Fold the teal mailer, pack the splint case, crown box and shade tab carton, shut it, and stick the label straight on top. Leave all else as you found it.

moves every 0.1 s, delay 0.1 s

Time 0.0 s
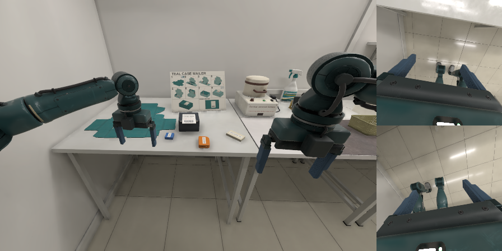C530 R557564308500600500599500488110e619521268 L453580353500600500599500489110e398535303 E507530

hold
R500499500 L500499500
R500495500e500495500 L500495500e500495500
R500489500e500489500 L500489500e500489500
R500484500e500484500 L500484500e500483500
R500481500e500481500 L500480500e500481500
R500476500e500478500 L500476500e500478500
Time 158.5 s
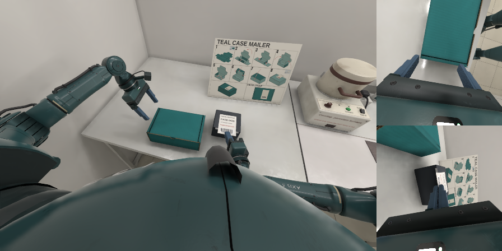C554 R541624332494525597498403525001e610584256 L458616356541591491478500402095e396571297 E511554

R498474494e508490503
R497454493e511484505
R486452494e501491511
R467463500500499500500e482506522
R450481505e463519530
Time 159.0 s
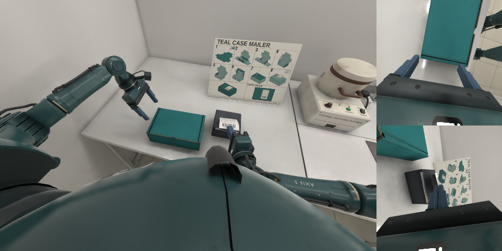C554 R536607329494526596498404526000e610581261 L458616356541591491478500402095e396572297 E511554

R443494508500499500500e451523532
R440501509500499500500e445522528 L500500500
R439504509e443519524
R438503509500499500500e442515520
R438504509500498500500e442511517
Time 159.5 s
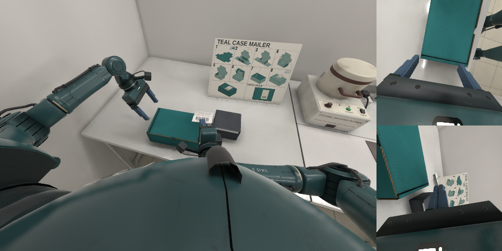C554 R506605334492526596498403526000e581592275 L458616355541591491478500402095e396571297 E511554

R452502507e456506511
R476501503
hold
hold
hold
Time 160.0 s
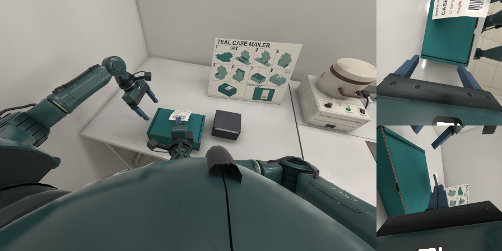C554 R490605336491526596497403526000e569593278 L458616355541591491478500402095e396571297 E511554

hold
R500514500 L524500508504499506500
R500526499 L548499516509498513500
R501528497 L562497520512499516500
R500521496 L561497519512498516500
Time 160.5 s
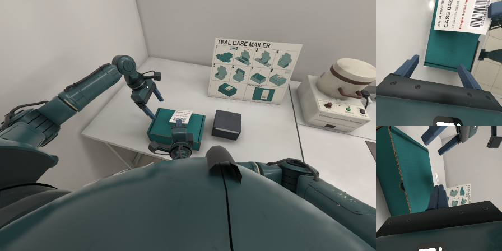C554 R490612336491526596497403526000e569595275 L471616360531595499479505402095e408573306 E511554

R499518494 L560497519512498515500
R498516494 L556499518511498514500
R499510496 L536510511507499510500
L513522504
L500525501501500500500
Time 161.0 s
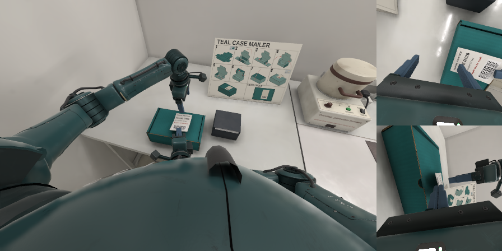C554 R490620333491526596497403526000e568597273 L495617368509599515479516404095e430571316 E511554

R500500500500500500512 L499519500
L500510499
hold
hold
hold
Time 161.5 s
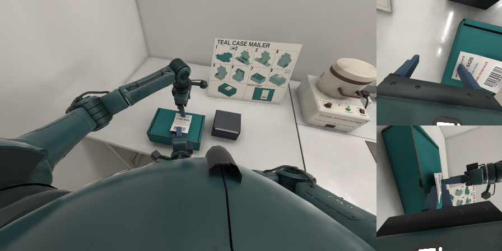C554 R490620334491526596497403526012e569597273 L496623368508599515479516404095e432573315 E511554

hold
R500500499
R501498490e503500500
R506494481500499500518 L500504500
R522490477503496500500 L500494500
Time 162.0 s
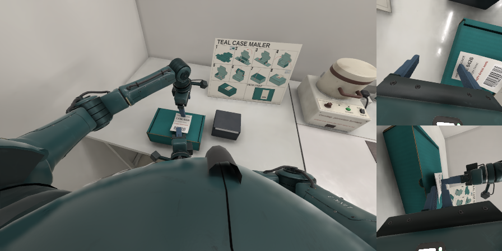C554 R490619332491526596497403526012e569598273 L496623368508599515479516404095e432573315 E511554

R540489479506494501500 L499485496
R553492484507494501500e561483486 L495487479
R557496490505496501500e560477485 L491500461
R558499499e556474484 L491514468
R558501507501499500500e551471483 L496517487
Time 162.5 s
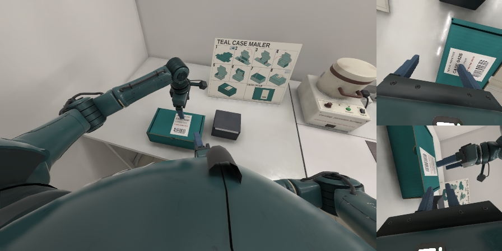C554 R510615322483519597497402518030e593592267 L494620360509598516479517404095e425575312 E511554

R558502512e546469482 L500502499
R554502514e538470482 L501486497499500500500
R534501510 L504489486496500501500
R513500504 L507500474493500502500
L510509467491500502500
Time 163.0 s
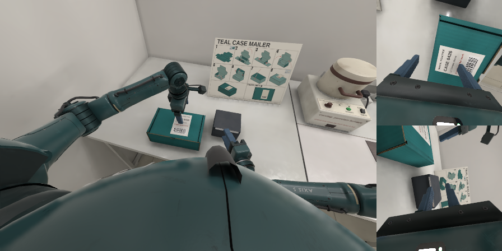C554 R537615327482518597497402518030e614577258 L494620353508599512479513403095e425576311 E511554

R500500500 L509510469491500502500
L506514479
L502515492
L500502499499500500500
L498486501
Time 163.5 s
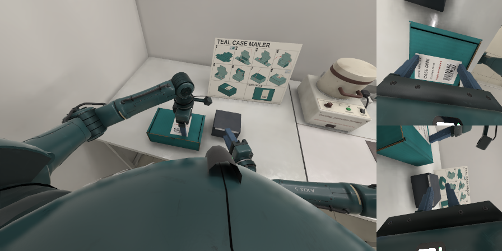C554 R537615327482518597497402517030e614577258 L497626342505600503479504402095e426580309 E511554

L487486504
L474495506
L467503507
L469505507
L481511505
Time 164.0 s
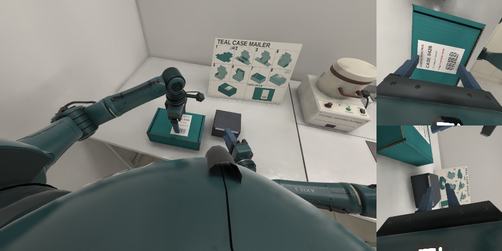C554 R537615327482518597496402517030e614577258 L487622344506600502479503402095e417577308 E511554

L493516502
L500513500
hold
hold
L491484498500500499500e488491501
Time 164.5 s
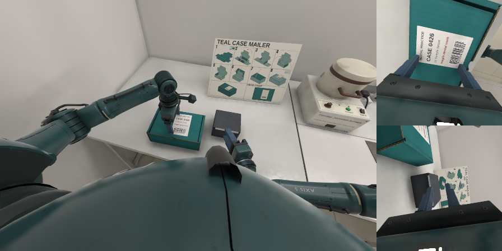C554 R537615327482518597496402517030e614577259 L484626345506600502479503402095e416578307 E511554

L479464497499500497500
L461459496499500495500
L447470492497500493500
L440478491496500492500
L439479492497500492500
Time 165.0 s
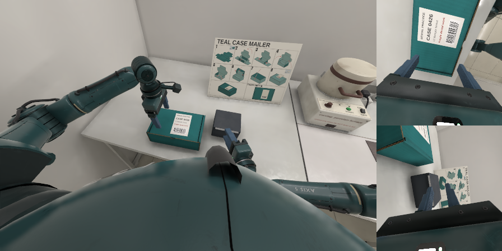C554 R537615327482518597496402517030e614577258 L466611343513599499479502402095e395568299 E511554

L439479492497500492500
L443480492497500492500
L464487495
L486495498
L500500500499501500500
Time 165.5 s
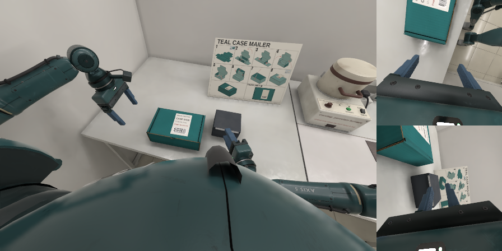C554 R537615327482518597496402517030e615577258 L441602339525597495479501402095e379557285 E511554

hold
hold
hold
hold
hold
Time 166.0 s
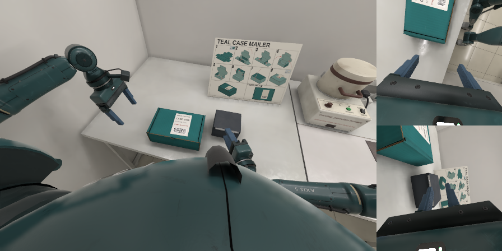C554 R537615327482518597496402517030e614577258 L441602339525597494479500402095e379558285 E511554

hold
hold
hold
hold
hold
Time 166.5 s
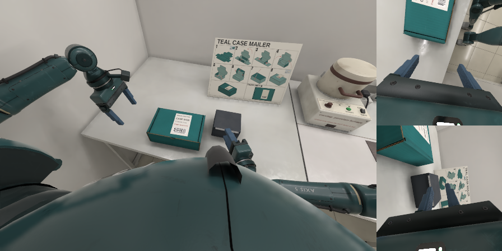C554 R537615327482518597496402517030e614577258 L441602339525597494479500402095e379558285 E511554

done
